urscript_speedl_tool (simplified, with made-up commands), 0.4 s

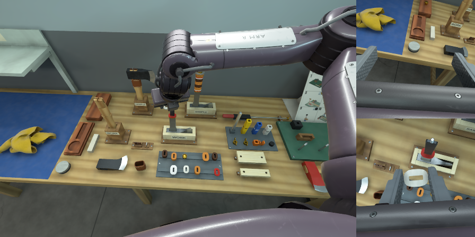R -37 440 410, -14 89 44, 96 1 29, 35. L -573 455 10, 4 42 91, 99 -10 1, 110. Base. Head -13 52. Camera 760, 0 79 62, 100 0 0

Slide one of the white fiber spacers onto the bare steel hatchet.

right: speedl(in_tool([0.113, 0.055, 0.026, -0.33, 0.01, 0.59]), a=5)
right: rq_move(185)
left: speedl(in_tool([0.000, -0.001, 0.000, 0.00, 0.00, 0.00]), a=5)
left: rq_move(0)
set_base([0.000, 0.000, 0.000])
set_head([0.00, 0.00])
